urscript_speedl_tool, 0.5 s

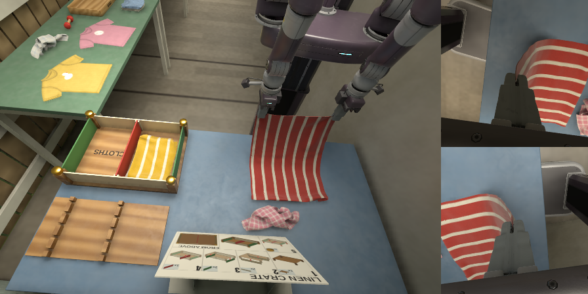R 203 598 563, 0 100 0, 5 0 100, 2. L 500 580 551, 0 100 -1, -5 -1 -100, 2. Base. Camera 1644, 5 83 55, 100 -6 0

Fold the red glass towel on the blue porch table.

speedl(in_tool([0.000, 0.032, 0.031, 0.00, 0.00, 0.00]), a=5) # right
rq_move(255) # right
speedl(in_tool([0.000, -0.031, 0.032, 0.00, 0.00, 0.00]), a=5) # left
rq_move(240) # left
set_base([0.000, 0.000, 0.000])
